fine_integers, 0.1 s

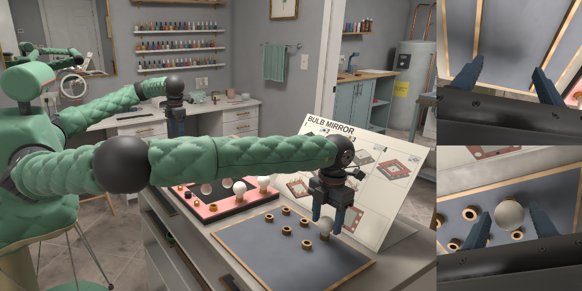R 836 -707 58, 0 0 -100, 18 -98 0, 60. L 610 7 132, 0 0 -100, 18 -98 0, 78. Base. Camera 308 -1269 552, 34 87 -35, 93 -37 -2
83551,-70727,5831,-31279,-2784,38,6029,61004,731,13233,31276,2807,1,7763,0,0,0

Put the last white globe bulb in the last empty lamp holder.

83501,-70721,4888,-31281,-2776,15,3829,60995,738,13240,31276,2807,10,7763,2,6,-1
